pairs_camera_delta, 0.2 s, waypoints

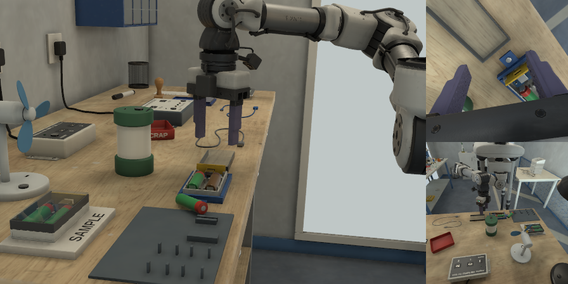R 6 -14 920, -3 97 26, 79 18 -59, 67. Camera 291, 3 -97 -25

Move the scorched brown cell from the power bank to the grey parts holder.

position x=-2 y=+4 z=-34 rotation rx=-1.2 ry=+22.1 rz=+6.2
